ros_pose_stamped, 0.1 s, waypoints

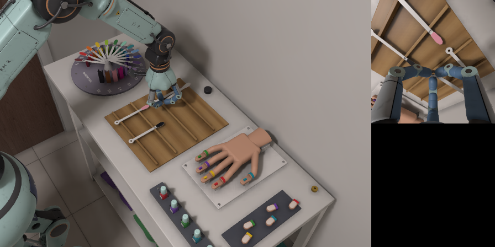R 528 6 858, -2 -5 -100, 96 29 -3, 10, tips 0 -12 133, 11 7 133, -12 6 133. Base. Camera 78 -766 1829, 37 52 -77, 82 -57 0
pose: {position: {x: 0.5276, y: 0.0056, z: 0.8576}, orientation: {x: 0.596, y: 0.803, z: -0.024, w: 0.007}}
gripper: {position: 0.0097}
thumb: {thumb_x: 0.0000, thumb_y: -0.0123, thumb_z: 0.1328}
index: {index_x: 0.0111, index_y: 0.0065, index_z: 0.1328}
middle: {middle_x: -0.0117, middle_y: 0.0064, middle_z: 0.1330}
base: {forward: 0.0000, left: 0.0000, turn_left: 0.000}

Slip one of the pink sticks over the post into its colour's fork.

pose: {position: {x: 0.5189, y: 0.0222, z: 0.8954}, orientation: {x: 0.500, y: 0.857, z: -0.125, w: 0.031}}
gripper: {position: 0.0000}
thumb: {thumb_x: 0.0000, thumb_y: -0.0091, thumb_z: 0.1304}
index: {index_x: 0.0064, index_y: 0.0042, index_z: 0.1294}
middle: {middle_x: -0.0072, middle_y: 0.0045, middle_z: 0.1297}
base: {forward: 0.0000, left: -0.0001, turn_left: 0.000}
